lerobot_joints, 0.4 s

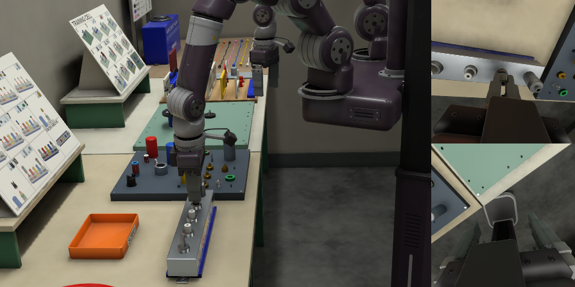R joints -20 13 25 116 0 26 20, 351 -80 155, 0 0 -100, 0 -100 0, 94. L joints 60 34 27 98 13 25 -48, 258 488 64, 5 -11 -99, 41 -90 12, 13. Torso joints 800. Base. Camera -443 1526 648, 49 -80 -35, -86 -50 -6
{"right_j1.pos": -20.3, "right_j2.pos": 13.1, "right_j3.pos": 25.4, "right_j4.pos": 115.9, "right_j5.pos": 0.0, "right_j6.pos": 25.6, "right_j7.pos": 20.3, "right_grip.pos": 100, "left_j1.pos": 60.1, "left_j2.pos": 33.9, "left_j3.pos": 27.4, "left_j4.pos": 98.1, "left_j5.pos": 13.4, "left_j6.pos": 25.1, "left_j7.pos": -48.2, "left_grip.pos": 14, "t1.pos": 799.5, "forward.pos": 0.0, "left.pos": 0.0, "turn_left.pos": 0.0}

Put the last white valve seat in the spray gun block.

{"right_j1.pos": -20.4, "right_j2.pos": 13.1, "right_j3.pos": 25.4, "right_j4.pos": 115.9, "right_j5.pos": -0.1, "right_j6.pos": 25.7, "right_j7.pos": 20.4, "right_grip.pos": 100, "left_j1.pos": 60.5, "left_j2.pos": 34.6, "left_j3.pos": 27.5, "left_j4.pos": 97.5, "left_j5.pos": 13.5, "left_j6.pos": 24.8, "left_j7.pos": -48.7, "left_grip.pos": 0, "t1.pos": 799.5, "forward.pos": 0.2, "left.pos": 0.0, "turn_left.pos": 0.0}
